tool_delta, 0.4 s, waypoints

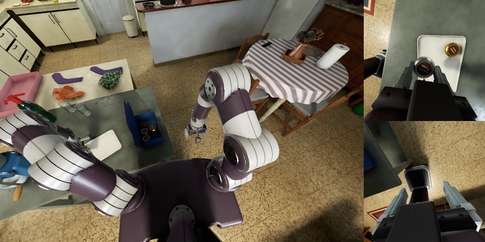R 82 691 326, 0 100 0, 99 0 17, 94. L -587 736 220, -15 98 -9, -48 1 88, 53. Base. Camera 860, 0 85 53, 100 0 0

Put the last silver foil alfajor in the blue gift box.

R500500500500500500500 L401433404506500508497 B500500500
